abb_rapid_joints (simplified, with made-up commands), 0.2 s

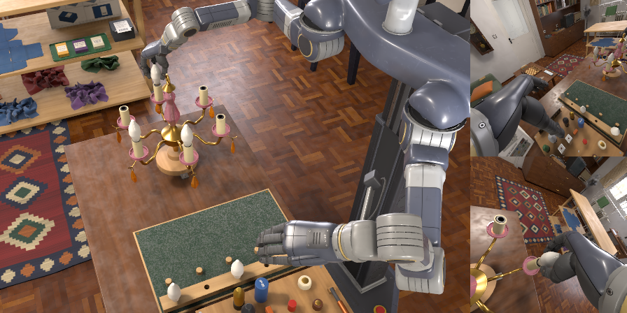R joints 87 83 -84 92 53 -74 54, 458 -545 246, -1 -1 -100, 68 -74 0, 26, tips 14 27 124, 24 68 125, 6 68 125, -10 43 56, -22 42 51. L joints 50 71 -19 79 84 -111 -6, 486 309 432, -7 -41 -91, -85 50 -16, 96, tips 15 12 123, 21 -106 124, 4 -106 125, -13 -107 122, -28 -104 102. Torso joints 647. Base. Camera 830 738 1217, -32 -62 -72, -89 45 0
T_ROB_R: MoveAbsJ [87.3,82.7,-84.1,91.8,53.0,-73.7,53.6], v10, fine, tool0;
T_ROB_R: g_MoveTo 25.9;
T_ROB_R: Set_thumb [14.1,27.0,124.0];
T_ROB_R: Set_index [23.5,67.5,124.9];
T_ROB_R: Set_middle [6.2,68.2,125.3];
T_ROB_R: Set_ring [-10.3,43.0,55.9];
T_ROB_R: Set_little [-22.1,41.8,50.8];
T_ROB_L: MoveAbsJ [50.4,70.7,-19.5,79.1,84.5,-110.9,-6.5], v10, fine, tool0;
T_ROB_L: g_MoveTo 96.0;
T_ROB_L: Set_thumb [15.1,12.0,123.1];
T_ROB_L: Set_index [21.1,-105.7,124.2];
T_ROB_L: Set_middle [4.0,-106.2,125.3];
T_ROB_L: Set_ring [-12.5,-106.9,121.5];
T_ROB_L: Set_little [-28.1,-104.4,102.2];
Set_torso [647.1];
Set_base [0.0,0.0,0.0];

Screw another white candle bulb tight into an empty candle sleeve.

T_ROB_R: MoveAbsJ [78.3,83.3,-84.2,88.2,45.8,-90.9,80.8], v200, fine, tool0;
T_ROB_R: g_MoveTo 11.0;
T_ROB_R: Set_thumb [16.8,49.5,117.0];
T_ROB_R: Set_index [22.4,57.8,122.4];
T_ROB_R: Set_middle [6.0,56.8,121.3];
T_ROB_R: Set_ring [-10.7,42.5,55.6];
T_ROB_R: Set_little [-21.6,41.8,50.7];
T_ROB_L: MoveAbsJ [50.4,70.9,-19.4,79.0,84.6,-110.9,-6.3], v10, fine, tool0;
Set_torso [645.7];
Set_base [-0.1,-0.1,0.0];
